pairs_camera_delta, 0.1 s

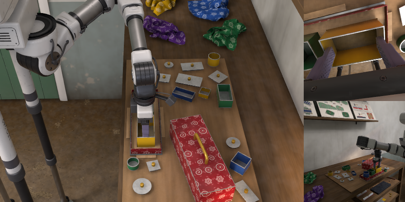R -21 83 1298, 1 72 69, 3 69 -72, 76. Base. Camera 1037, 0 -72 -69

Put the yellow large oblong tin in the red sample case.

position x=+0 y=+4 z=+3 grip=+3 | base forward=+0 left=+0 turn_left=+0.0
